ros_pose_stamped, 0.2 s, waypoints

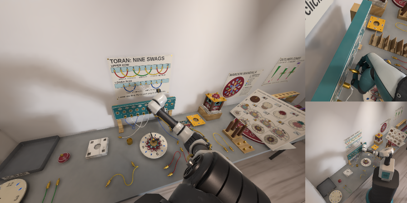R 471 -516 162, 58 20 -79, -43 -75 -50, 2, tips 18 34 106, 19 57 108, 6 45 63, -10 43 56, -22 42 51. Base. Head -45 35. Camera 56 -68 717, 58 -58 -58, -71 -71 0
pose: {position: {x: 0.4710, y: -0.5160, z: 0.1620}, orientation: {x: -0.899, y: 0.293, z: -0.262, w: 0.194}}
gripper: {position: 0.0018}
thumb: {thumb_x: 0.0182, thumb_y: 0.0340, thumb_z: 0.1061}
index: {index_x: 0.0187, index_y: 0.0572, index_z: 0.1083}
middle: {middle_x: 0.0063, middle_y: 0.0445, middle_z: 0.0632}
ring: {ring_x: -0.0102, ring_y: 0.0429, ring_z: 0.0562}
little: {little_x: -0.0216, little_y: 0.0416, little_z: 0.0513}
base: {forward: 0.0000, left: 0.0000, turn_left: 0.000}
head: {pan: -0.784, tilt: 0.610}

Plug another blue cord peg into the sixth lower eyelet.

pose: {position: {x: 0.4760, y: -0.5191, z: 0.1625}, orientation: {x: -0.899, y: 0.294, z: -0.262, w: 0.193}}
gripper: {position: 0.0000}
thumb: {thumb_x: 0.0188, thumb_y: 0.0382, thumb_z: 0.1041}
index: {index_x: 0.0194, index_y: 0.0525, index_z: 0.1060}
middle: {middle_x: 0.0063, middle_y: 0.0445, middle_z: 0.0633}
ring: {ring_x: -0.0106, ring_y: 0.0423, ring_z: 0.0565}
little: {little_x: -0.0212, little_y: 0.0416, little_z: 0.0516}
base: {forward: 0.0000, left: 0.0001, turn_left: 0.000}
